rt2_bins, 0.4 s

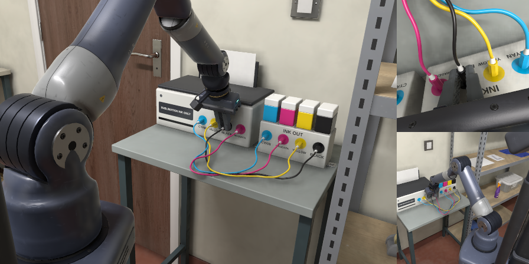R 627 -255 69, 36 -17 -92, 44 90 0, 12. Camera -397 -266 458, 92 8 -38, 10 -99 3

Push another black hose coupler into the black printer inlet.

0 125 130 127 128 128 128 255
